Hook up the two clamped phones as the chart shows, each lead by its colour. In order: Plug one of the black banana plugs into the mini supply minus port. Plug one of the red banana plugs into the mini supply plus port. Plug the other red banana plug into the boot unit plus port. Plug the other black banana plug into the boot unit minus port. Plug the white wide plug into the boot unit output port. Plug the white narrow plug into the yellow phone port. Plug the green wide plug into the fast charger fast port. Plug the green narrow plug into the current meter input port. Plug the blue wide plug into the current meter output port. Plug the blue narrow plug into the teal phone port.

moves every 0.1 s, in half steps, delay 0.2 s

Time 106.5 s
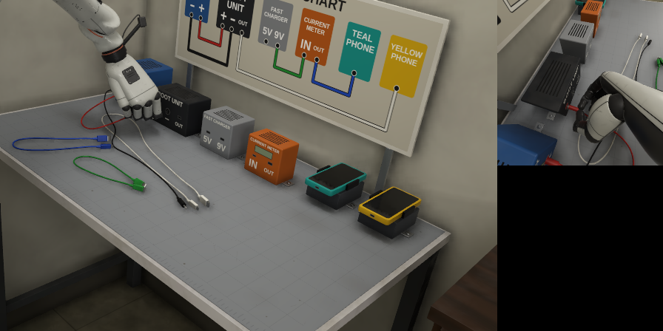C526 R450657645506582557568538438000t523556654i526577657m510562594r485559584l469558576e394548538

R514488517
Rt504515492i503485492m500500498r500501499l500501499
hold
Rt504516492i504484491r500501498l500501499
hold
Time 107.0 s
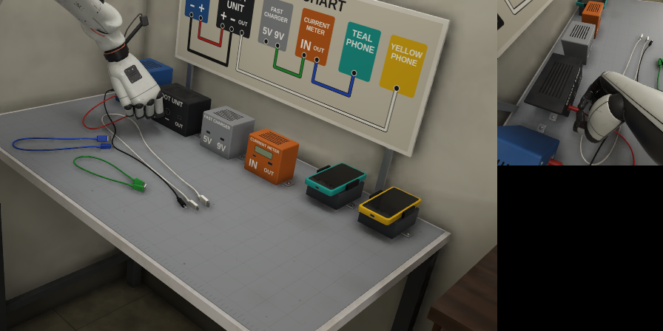C526 R451656646506582557568538438000t523556654i526577657m510563592r486560582l469559574e395548538

R504496507t504517491i504482490m499501499l500500499
R501496504
R499494501
R496494499
R497496497t504518490m500500499r500501499l501500499
R497496497
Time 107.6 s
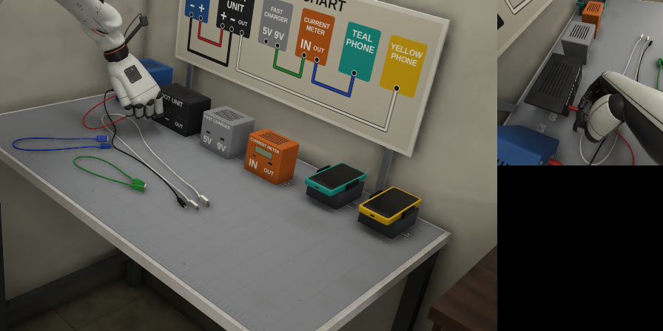C526 R451656646506582557568538438000t523556655i526577657m509564590r486561581l468559573e395548538

hold
hold
Rt503516491i504484490m500500501r499500500l500500501
Rt501506496i501494495m500501505r500498505l501497503
Rt501494500i500506499m500496510r500495508l501498506
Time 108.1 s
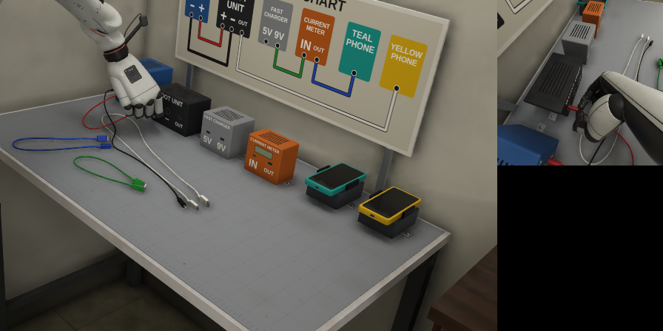C526 R451656646505582557569538438000t524556655i526577657m509564589r486561580l469559572e394548538

Rt500490501i499510499m500499508r500498507l501498510
Rt500489501i499510500m500500504r500499504l501499508
Rt500495500i499505501m500500503r500500503l501499505
Rm500500503r500500503
Rm500500503r500500503
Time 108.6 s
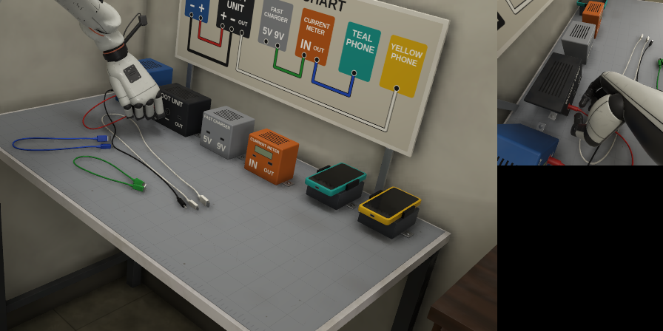C526 R451656646506582557569538438008t525545655i525588656m509562600r486557589l470555584e394548538

Rt500501500m500500503r500500503
Rm500500503
R497492494m500500503
R497482489r500500501
R497472486
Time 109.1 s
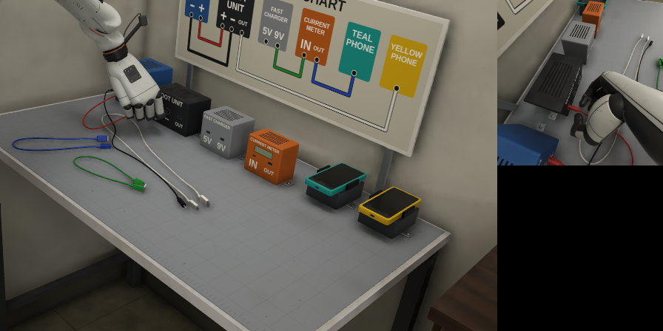C526 R451656646506582557569538438007t525546655i525588657m509562604r486557593l470555584e394547537

R494466486
R492460489
R487458490
R489464494
R493472496
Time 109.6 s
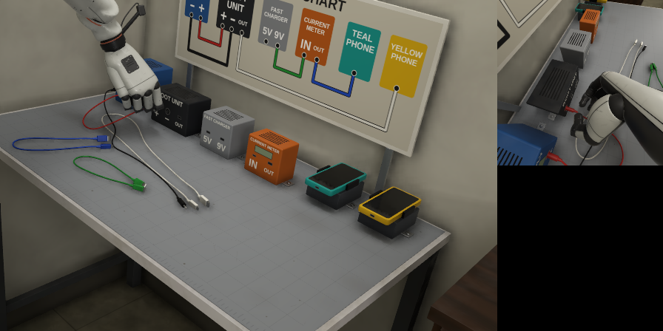C526 R449647643506582557569538439007t525546655i525588657m509562605r486557594l470555584e392542533

R496482496
R497492497
hold
hold
hold
hold
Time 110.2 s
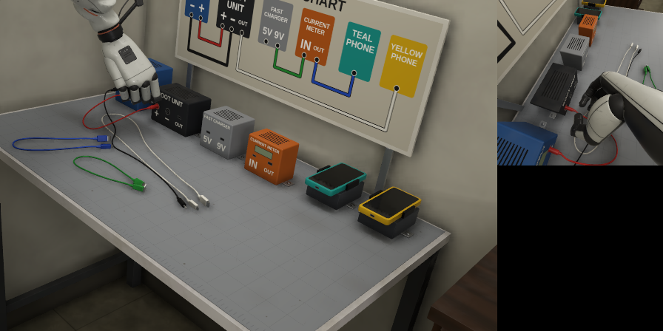C526 R448643643506582557569538438007t525546655i525588657m509562605r486557594l470555584e392541531

B498502500
B491510500
B481522500
B473532500
B467540500
B464544499
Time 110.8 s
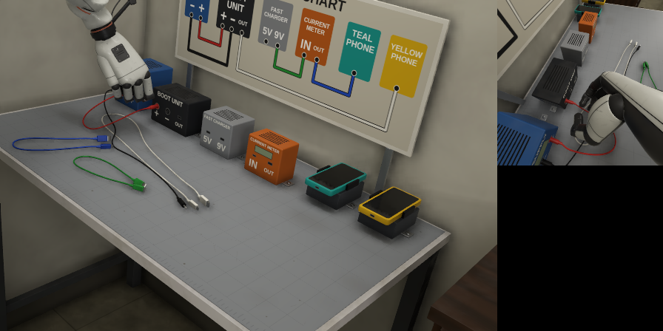C526 R437643647505582557569539439007t525546655i525588657m509562605r486557594l470555584e381540535

B463544499
B465540500
B471534500
B479525500
B488514500
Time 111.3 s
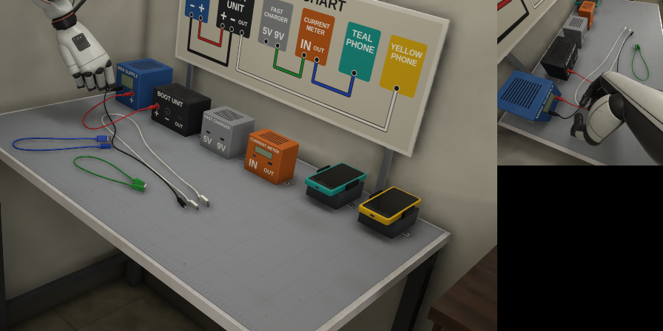C526 R411643658506582557569538438007t525546655i525588657m509562605r486557594l470555584e355541547

hold
hold
hold
hold
hold
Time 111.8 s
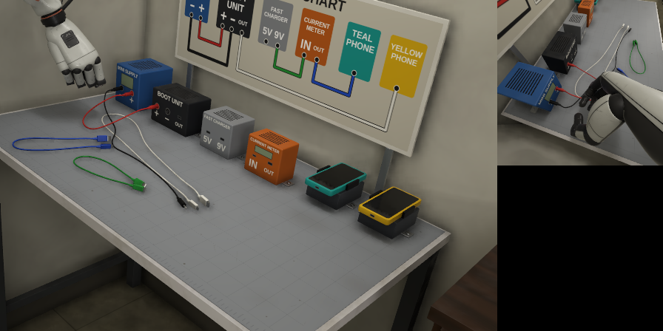C526 R407643660506582557569538438007t525546655i525588657m509562605r486557594l470555584e351540549

hold
hold
R520500469500516500500
R539504438497532500500
R547504428497536500500
R548500429497536500500
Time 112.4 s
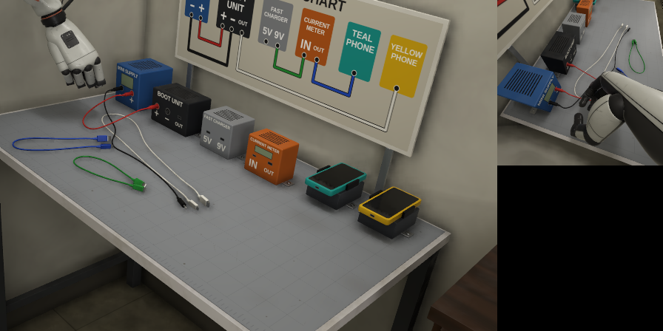C526 R409643658508582557566538435007t525546655i525588657m509562605r486557594l470555584e351540548

R548498429494538500500
R548498429494538500500
R547500431494538500500
R548498429494538500500
R548498429496538499500
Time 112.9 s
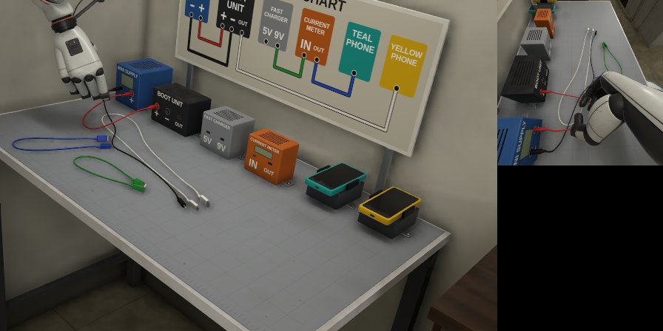C526 R424644636528584547536536414007t525546655i525588657m509562605r486557594l470555584e356539545

R548498429496536499500
R548498429494538500500
R549498431496538501500
R549498431497538500500
R549498431496538499500
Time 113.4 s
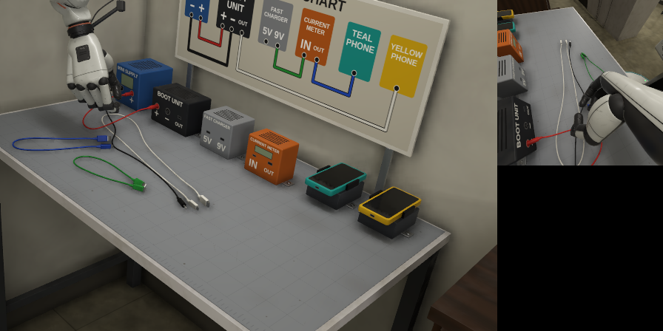C526 R437644616541586531504533406007t525546655i525588657m509562605r486557594l470555584e362540543

R549498431494538500500
R549498431494536500500
R548498429496538499500
R548498429496538499500
R549500431496536499500
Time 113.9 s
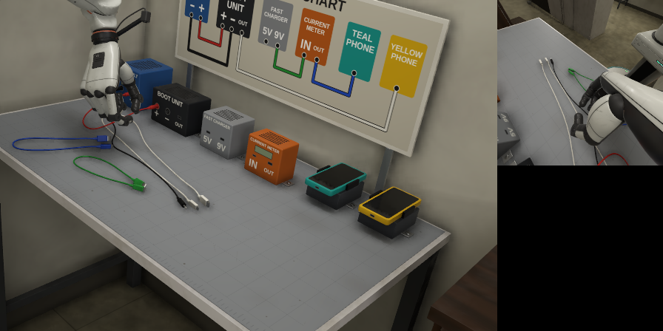C526 R451644597548587512471529409007t525546655i525588657m509562605r486557594l470555584e371543542

R549500431496536501500
R549500431496538501500
R549500431496538499500
R549502431496536499500
R549508431496536499500
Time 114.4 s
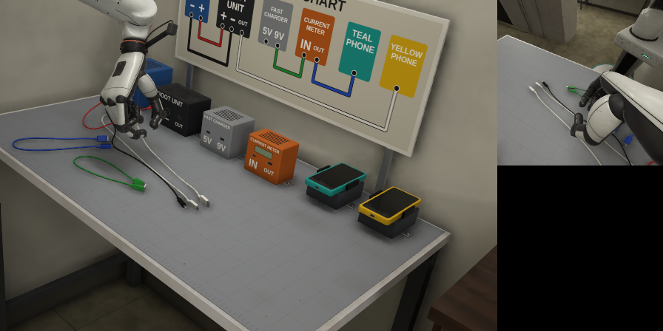C526 R463645578548587494443526422007t525546655i525588657m509562605r486557594l470555584e381548540

R549520431496536499500
R549532431496536499500
R548544432496534499500
R545550438497532500500
R532542453497522500500
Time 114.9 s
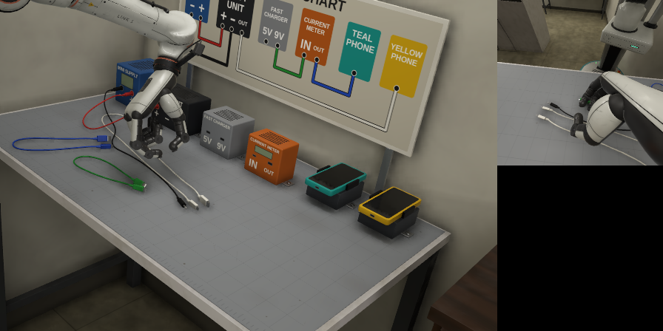C526 R478650557542587472418523448007t525546655i525588657m509562605r486557594l470555584e398563536

R520528469499514499500
R508512486
hold
hold
hold
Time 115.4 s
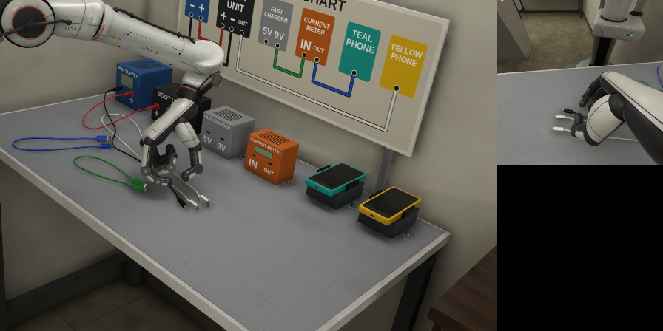C526 R484659547536586465410522462007t525546655i525588657m509562605r486557594l470555584e404572534

hold
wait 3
R497498500
hold
hold
hold
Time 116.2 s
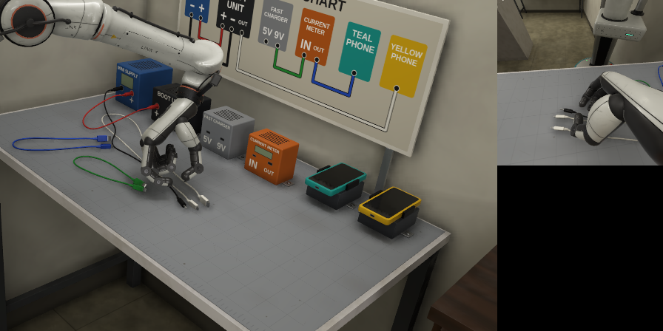C526 R484659548537586465411523461007t525546655i525588657m509562605r486557594l470555584e404572534

R504512482500492500500
R508524466500484500500
R508526463500482500500
R504524473500486500500
R503520483500492500500
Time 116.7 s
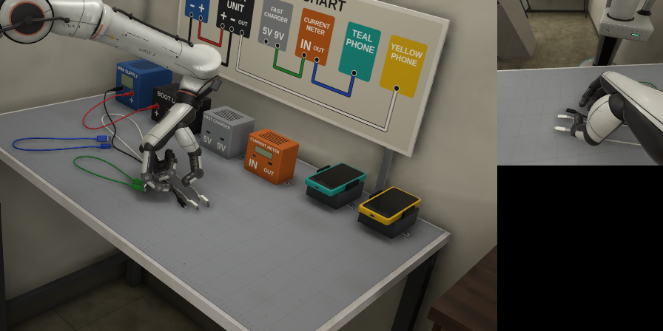C526 R485662544539586467413522456007t525546655i525588657m509562605r486557594l470555584e404570533

R501518490
R501512493
R501512496
hold
hold
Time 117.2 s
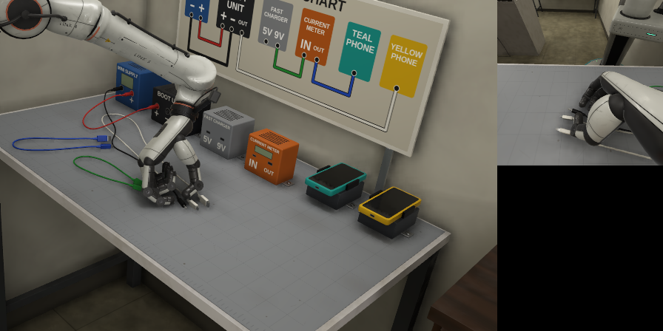C526 R486666540541586469416522450006t525546655i525586655m509562605r486557594l470555584e404568532

hold
R504508493t500505500i500498502
R506506492
Ri500497502
Rt500503500i500497502
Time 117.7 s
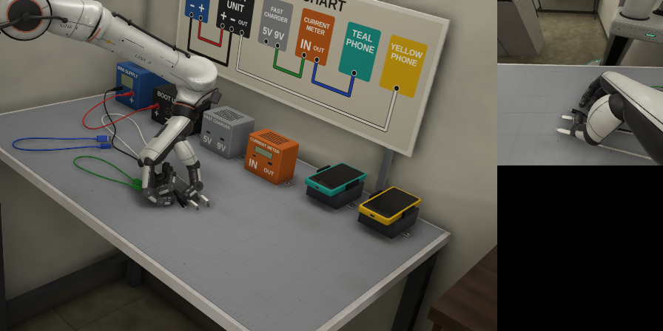C526 R486667540540586469416521450002t525549655i526584655m509562605r486557594l470555584e404569532

Rt500503500i500497501
Rt500504500i500496501
Rt500499500i500496501
R503504497i500496501
R503500497t500503498i500499499m500500499r500500499
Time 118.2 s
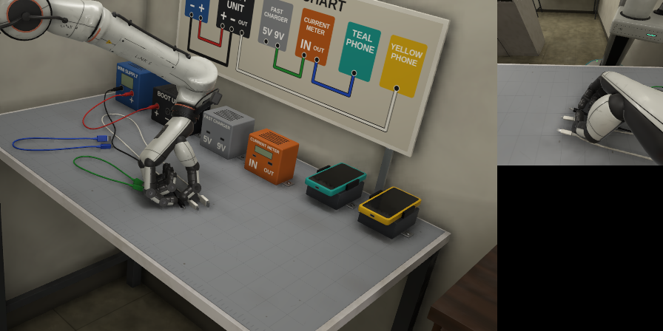C526 R487667539540586469416522450000t525554655i526579656m509562605r486557594l470555584e404568532

R503494497501500499500t500508497i500498498m500500496r500500496l500501497
R500480497t501510496i501495497m500499495l501500496
R499464499t501506497i501496497m500500495r500500496l501501496
R499458499t500503498i500497498m500500495r500500496l501501496
R499462499m500500496r500500496
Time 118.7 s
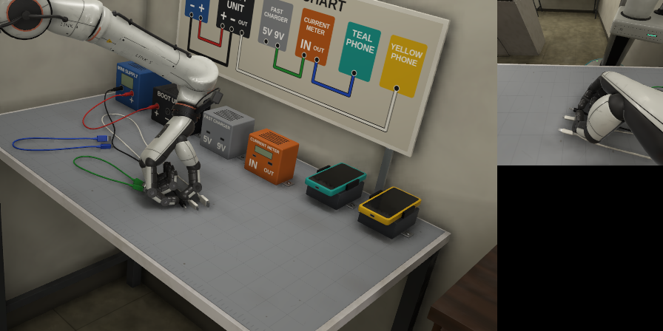C526 R487664539541586470416522450000t525554655i526579657m509561601r486557590l470556581e403566531

R499478499m500500496r500501496l500501497
Rm500500496r500501496l500501497
Rm500501496l500501497
Rr499501498l500501498
Rm500501499r499502498
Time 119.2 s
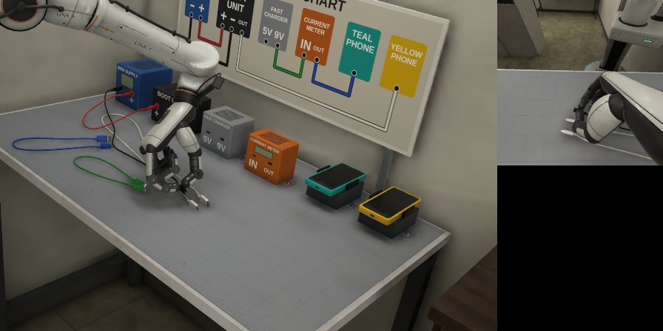C526 R487658539541586470416522450000t524554654i526580656m509562594r486558584l470558576e402564530

hold
R500494500500498500500
R500478511501484499500
R499460524504470499500
R497452531504466501500i501497498
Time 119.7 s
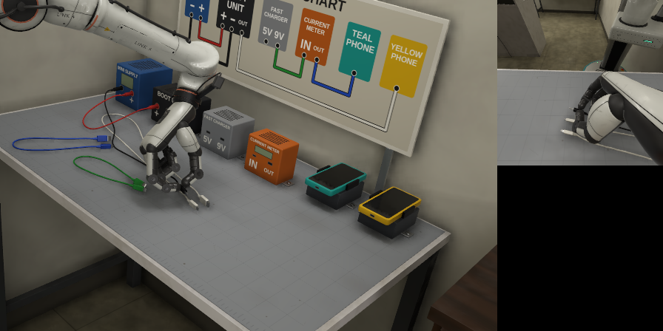C526 R488656541543586472419523446000t524554654i526580656m509563592r486560582l469559574e401562530

R499456530504466501500i501496498m500501499r500501499l500500499
R500460531503466500500t501505498i501495497m500501498r500501498
R497464534504466499500t501506498i501494497r500501498
R497470540504464499500t501506497l500501499
R497472540503464500500t501507496i502493496m500500499
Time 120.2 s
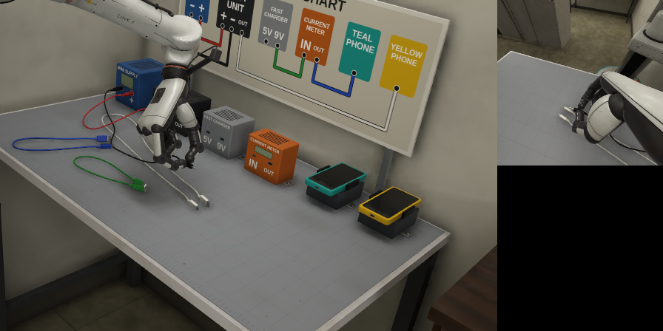C526 R488645551549587491441526424000t525554655i526579656m509564590r486560580l469559573e392550530

R494476542503464500500i501493496
R494480542506466500500t501508497i501492496
R494482542506466500500
R496482544504466499500
R492484545504464499500t500507497i501493497
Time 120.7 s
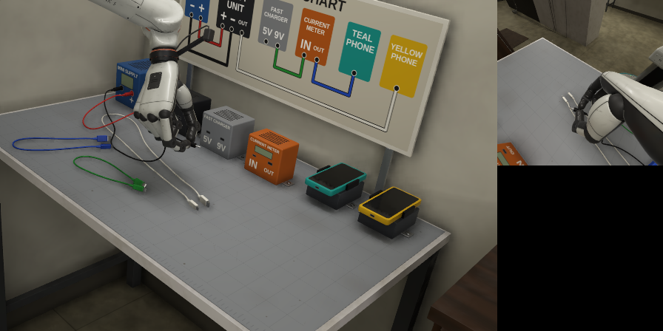C526 R487640564549587511469529409000t525554655i526579656m510564589r486561580l468560572e384543529

R487488544506464500500t501508496i502492496
R482490544506464500500
R477494545506464500500
R475498545504466499500
R470500547504466499500
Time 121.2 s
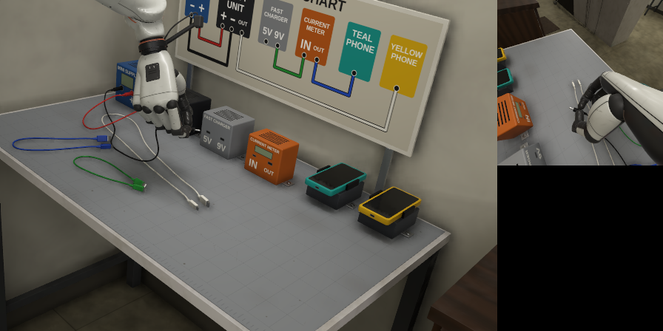C526 R484637577543586528498532405000t525554655i527579656m510564589r486561580l468560572e379538528

R469500548504464501500
R469500548504464501500
R466504548506464500500
R462508550506466500500
R456514552506466500500
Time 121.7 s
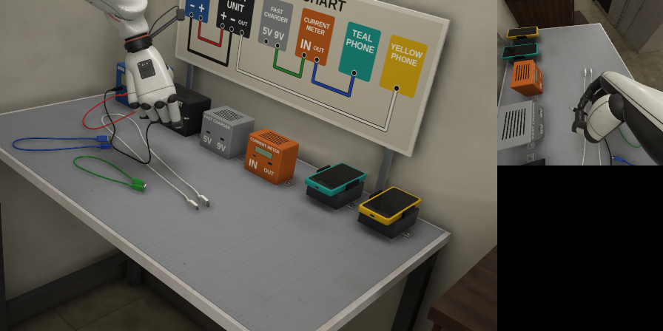C526 R475638593530584545533535412000t525554655i527579656m510564589r486561580l468560572e372533526

R449518557506466500500
R445520558506466500500
R442524561506468500500
R444528560504472501500
R449530557503476500500
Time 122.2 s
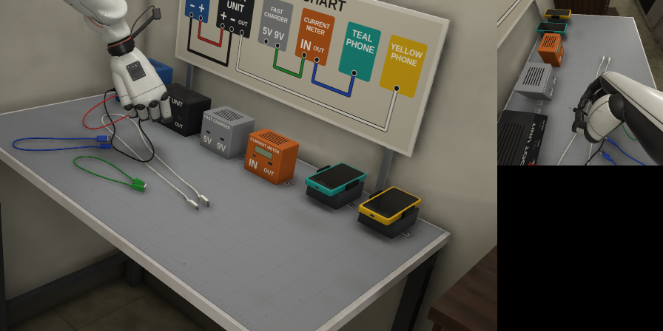C526 R462643608516582555557538427000t525554655i527579656m510564589r486561580l468560572e368532527

R459530550503482500500
R469528542504486501500
R479524533
R489518523501496501500
R493512516t500506497i500494496r500501499
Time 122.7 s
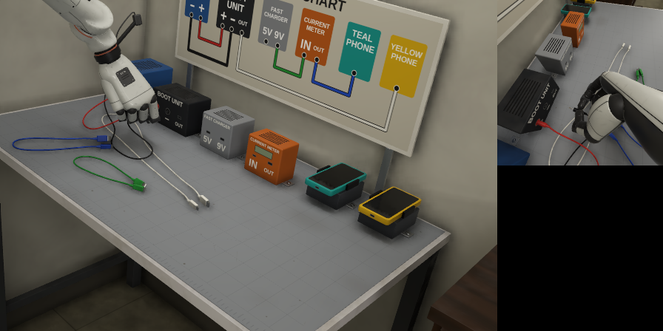C526 R450652624505581558569539439000t525554655i527579656m510564589r486561580l468560572e367535534

R496508507500500500500t500504498i500496498
R499502501t500503498i500497498r499500500
Rm500500501r499500501l501499501
Rm500500502
Rr500500501
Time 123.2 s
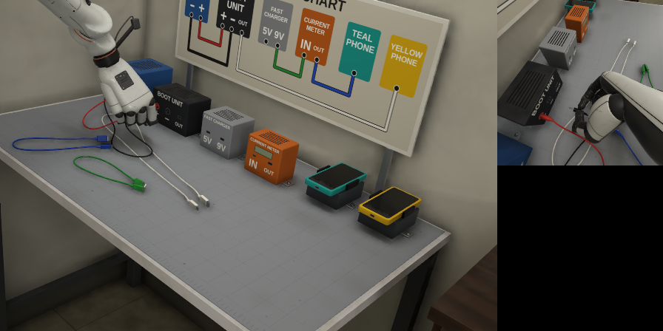C526 R449654627505581558569539440000t525554655i526579656m510564589r485561580l468559573e367537536

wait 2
R499498499
R501498501
R517500514500498500500
R533504530499496501500
R541506538497496503500
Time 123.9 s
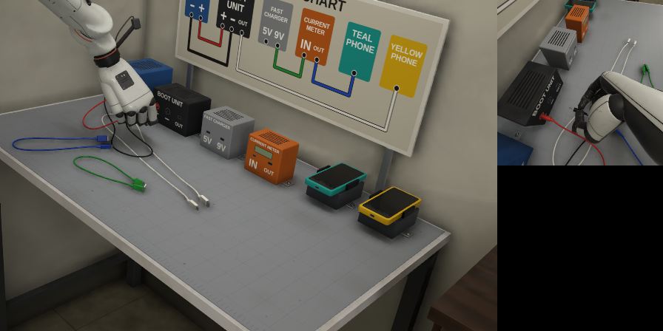C526 R451654629504581558570539440000t525554655i526579656m510564591r485561581l469559573e368538537

R538504535497496503500i501496498
R523500520t501505498i501495497m500500499r500500499
Rt501506498i501494497
Rt501505498i501495497m500500498r500501499l500501499
Rt500503499i501497498m500500499
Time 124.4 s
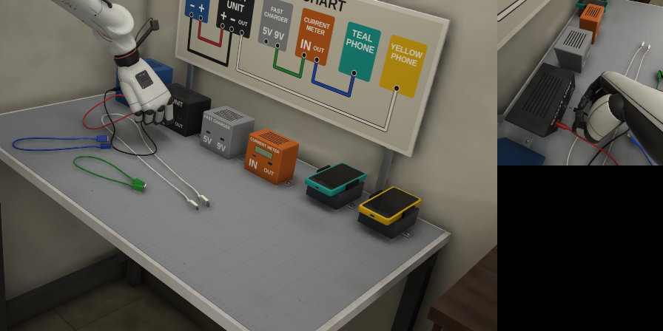C526 R458656636501583556570540441000t525554655i526579656m510564590r486560580l469559573e374545542

R499498499501500499500m500500501l501500500
Rr500499501l501499501
hold
hold
R506498503
R509498508500498500500
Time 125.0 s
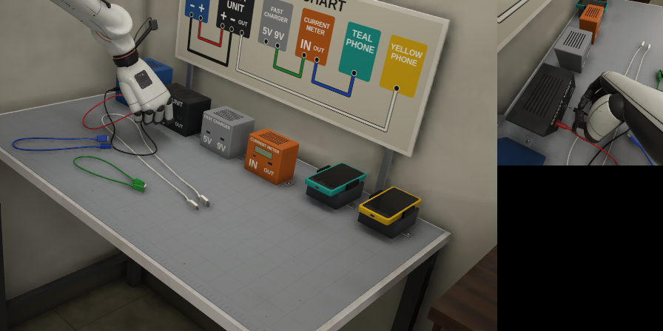C526 R458656636502582557571539441000t525554655i526579656m510564591r486560581l469559573e374545542

R509498508
R507496507499498499500
R506496506
R504498504500500500500
R504496501
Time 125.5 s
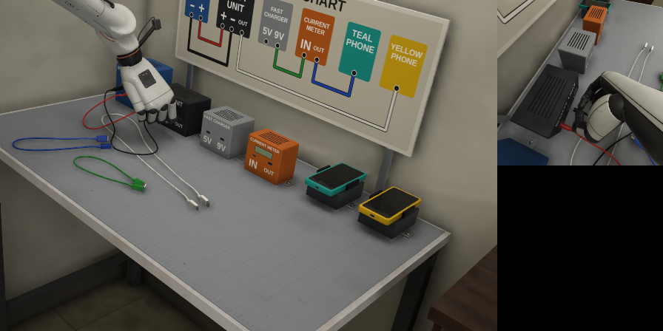C526 R460656638501583556572539442000t525554655i526579656m510564591r486560581l469559573e375548544

R503496500
hold
hold
hold
Rt501503499
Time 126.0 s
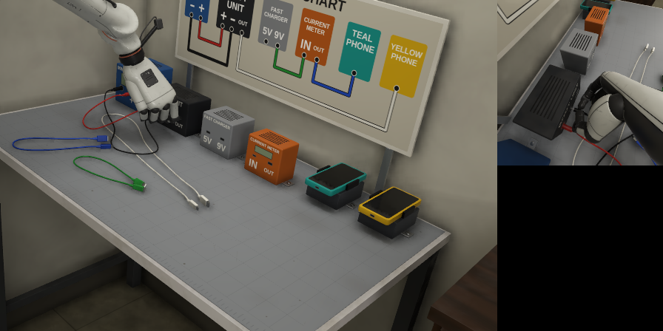C526 R461655639501583556572539442000t524554655i526579656m510564591r486560581l469559573e376548544

hold
Rm500500501
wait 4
R500498500t502505498i501495498r500500501l501500501
R503498503t502507497i501493497m500500499r500501500l501500500
R504498504t502509496i501491496r500501499
R507498507t502511494i501489494m500500498
R509498508t503513494i502488493r499500498l500501499
